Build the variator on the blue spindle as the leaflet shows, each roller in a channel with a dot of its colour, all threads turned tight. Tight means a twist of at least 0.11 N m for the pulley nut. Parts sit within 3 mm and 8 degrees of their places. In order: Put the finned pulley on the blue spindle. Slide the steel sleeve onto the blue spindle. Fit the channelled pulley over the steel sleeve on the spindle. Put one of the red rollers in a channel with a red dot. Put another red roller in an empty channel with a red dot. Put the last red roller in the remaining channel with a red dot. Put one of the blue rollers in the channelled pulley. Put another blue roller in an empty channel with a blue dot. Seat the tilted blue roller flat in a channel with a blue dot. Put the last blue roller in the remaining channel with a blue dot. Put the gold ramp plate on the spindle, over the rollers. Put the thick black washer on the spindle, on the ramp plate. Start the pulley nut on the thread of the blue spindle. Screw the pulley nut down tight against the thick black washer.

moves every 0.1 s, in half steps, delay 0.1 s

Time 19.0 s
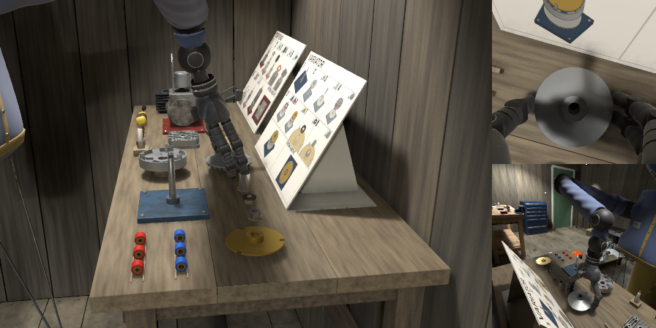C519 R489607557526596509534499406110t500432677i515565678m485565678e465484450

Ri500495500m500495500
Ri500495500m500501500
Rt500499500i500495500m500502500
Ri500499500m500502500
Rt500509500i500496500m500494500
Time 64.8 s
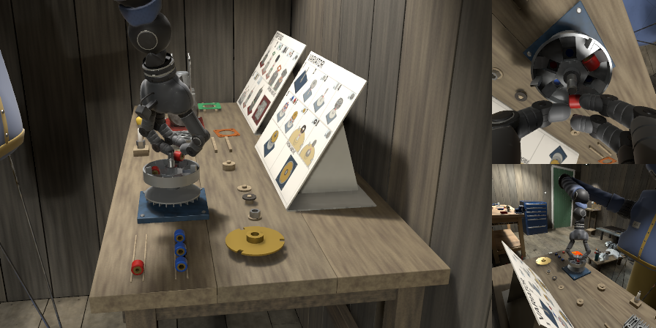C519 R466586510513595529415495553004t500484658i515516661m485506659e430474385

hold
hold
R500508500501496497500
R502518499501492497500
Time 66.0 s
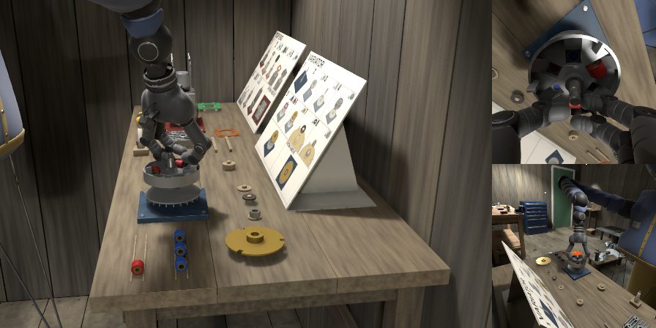C519 R466591510513594530413496549004t500484659i515516660m485506659e431478384

R497498502t500501499i500498499
Rt500500499i500501501
Rt500499499i500502501m500502500
Rt500497499i500504500m500503500
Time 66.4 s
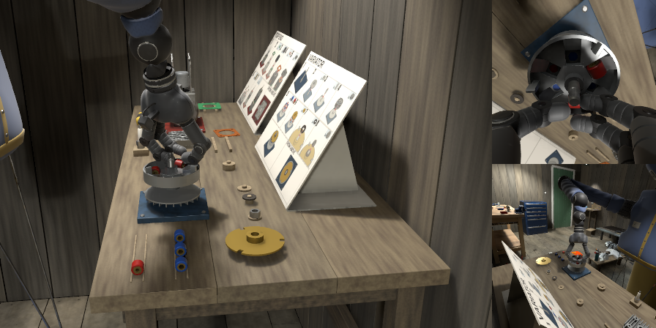C519 R466591510513594530413496549005t500484659i515516661m485506659e431478384

Rm500508500
Ri500501500m500509501
Ri500499500m500508501
hold
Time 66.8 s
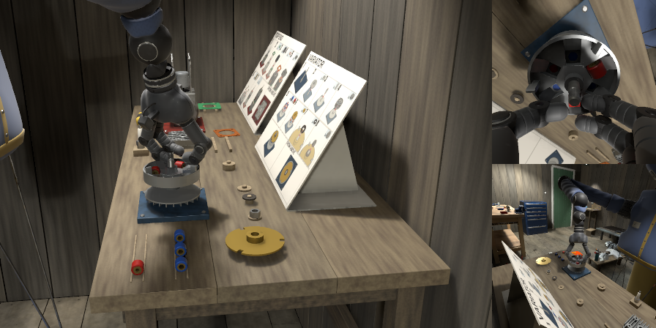C519 R466591510513594530413496549013t500481658i515518660m485515660e431478384

R498490501e495492499
R498476501
R499454503t500496500i500504500m500505500
R497432502
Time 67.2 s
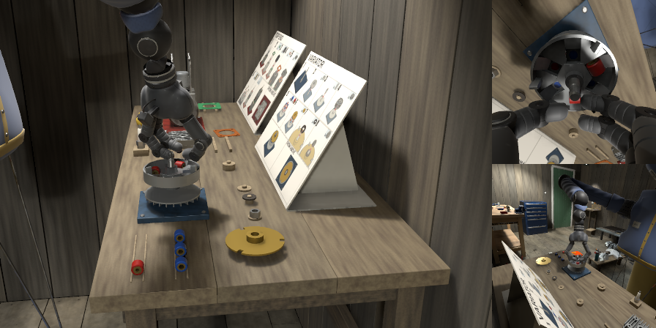C519 R466587510513594530413496549015t500480658i515518660m485518660e429475384

R495432480498510504500
R491454442494524510500e452472466
R487478412493536516500e443486452
R485492397491540517500e442498446
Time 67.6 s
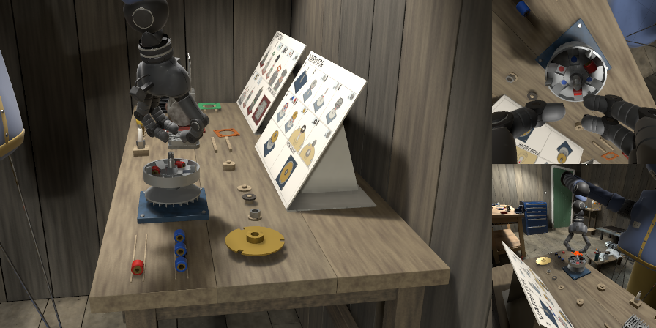C519 R465577499511596526421493561022t500477658i515522660m485521660e420469378

R485496397490542515500e446506448
R486500399490542515500e446506453
R486498399490542515500e447504457
R486498399489542513500e449506461
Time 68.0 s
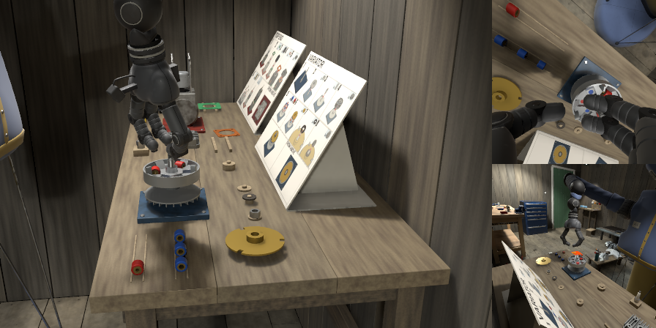C519 R462577477508598518444489582022t500477658i515522660m485521660e409469368

R485498397487544513500e451508462
R485498397486544511500e453508465
R485504397487544510500e450490474
R486512399487542510500e452484478
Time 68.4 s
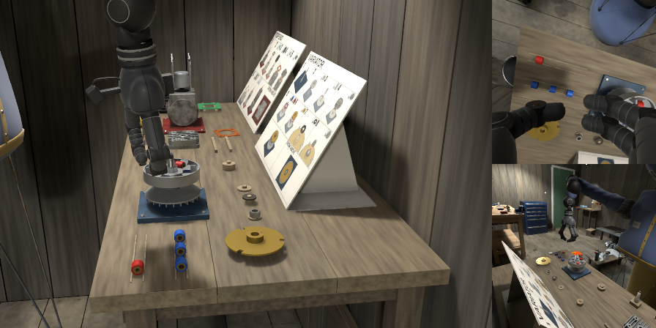C519 R459577455504600509473493596022t500477658i515522660m485521660e398469360

R488528407486540508500e466504478
R490554420487534505500e482526478
R490578441490526503500e497540483
R495590464494516501500e510544489
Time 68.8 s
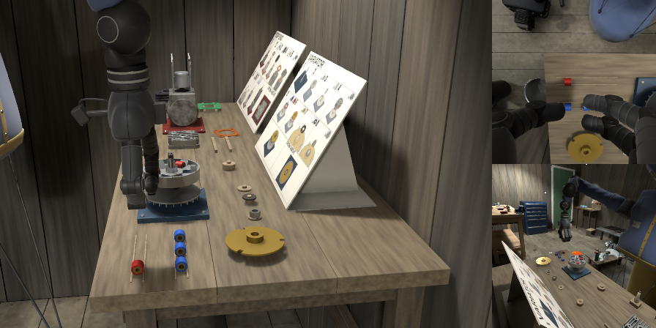C519 R457587438500600501497499600022t500477658i515522660m485521660e393473356

R496586486496508500500
R496572498
R497546502
R498520501
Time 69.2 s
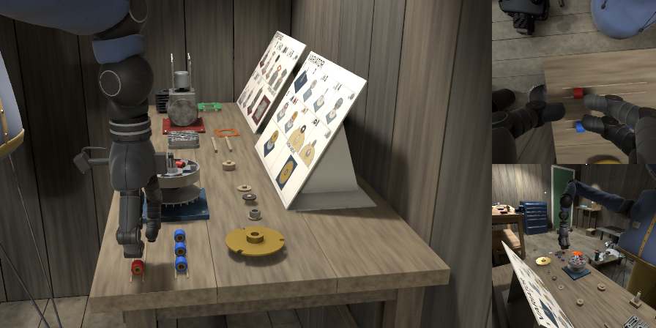C519 R457603436500600499501501600022t500477658i515522660m485521660e397480356

hold
R499496503
hold
hold
R498510508
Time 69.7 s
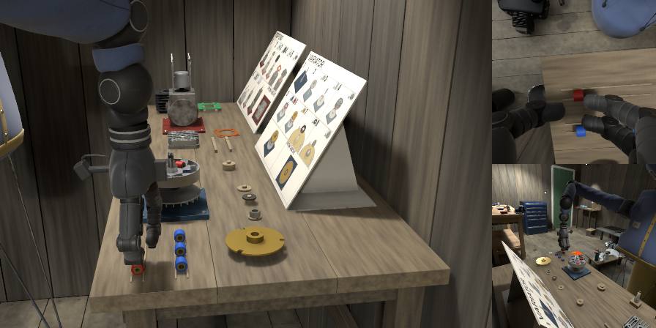C519 R457604436500600499500501600022t500477658i515522660m485521660e397480356

R497524514501500502500
R498530513
R498524508500502500500
R498512504
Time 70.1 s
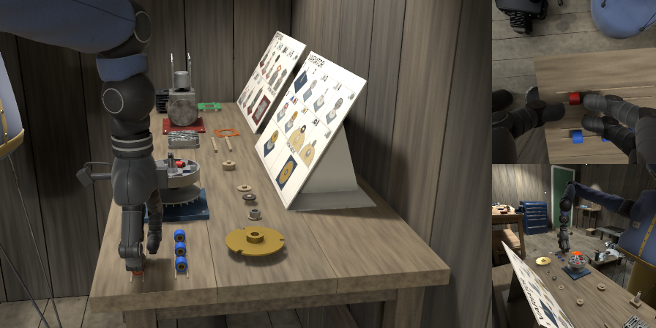C519 R457609438499600500501500600022t500477658i515522660m485521660e400483356

hold
hold
Rt500506500i500495500m500496500
Rm500495500
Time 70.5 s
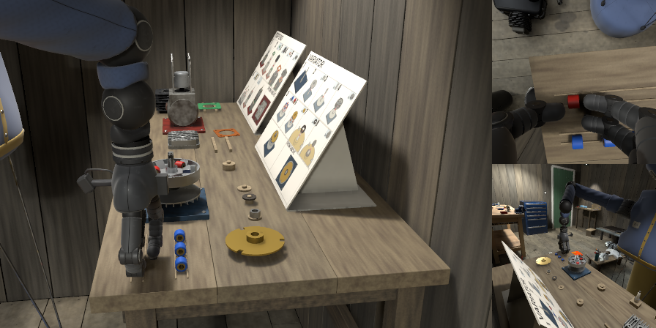C519 R457610438500600500501500600022t500477658i515521660m485521660e400484356

Rt500506500i500495500m500495500
Ri500495500m500495500
Rt500502500i500495500m500495500
Rt500503500i500495500m500495500
